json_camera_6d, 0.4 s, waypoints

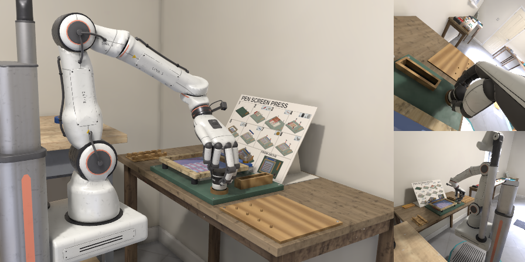R 72 142 1309, -4 98 19, 55 18 -81, 36, tips 22 37 176, 33 95 178, 9 95 178, -14 61 79, -31 59 72. Base. Camera 455, 3 -98 -20
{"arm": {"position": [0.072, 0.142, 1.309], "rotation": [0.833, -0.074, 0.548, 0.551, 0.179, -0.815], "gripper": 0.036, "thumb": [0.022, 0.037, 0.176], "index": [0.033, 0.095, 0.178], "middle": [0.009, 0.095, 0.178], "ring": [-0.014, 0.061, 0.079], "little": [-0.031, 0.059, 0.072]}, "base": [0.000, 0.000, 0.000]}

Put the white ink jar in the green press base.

{"arm": {"position": [0.072, 0.154, 1.312], "rotation": [0.833, -0.075, 0.548, 0.552, 0.178, -0.815], "gripper": 0.021, "thumb": [0.023, 0.058, 0.171], "index": [0.032, 0.084, 0.175], "middle": [0.008, 0.085, 0.174], "ring": [-0.014, 0.062, 0.079], "little": [-0.031, 0.059, 0.072]}, "base": [0.000, 0.000, 0.000]}
